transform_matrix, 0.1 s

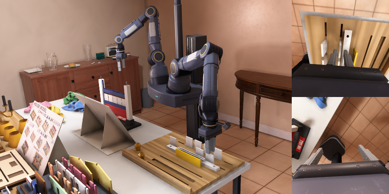R 269 -410 298, 0 0 -100, -52 -85 0, 110. L 194 726 87, 0 0 -100, 95 30 0, 20. Base. Camera 865 1778 737, -32 -90 -29, -93 35 -7
right matrix: 0.851 -0.525 0.001 0.269 -0.525 -0.851 -0.002 -0.410 0.002 0.001 -1.000 0.298; gripper: 0.110
left matrix: -0.298 0.955 -0.001 0.194 0.955 0.298 0.000 0.726 0.000 -0.001 -1.000 0.087; gripper: 0.020
base: 0.000 0.000 0.000

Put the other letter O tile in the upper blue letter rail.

right matrix: 0.851 -0.525 0.002 0.269 -0.525 -0.851 -0.001 -0.410 0.002 0.000 -1.000 0.298
left matrix: -0.298 0.954 -0.001 0.193 0.954 0.298 0.000 0.725 0.000 -0.001 -1.000 0.078
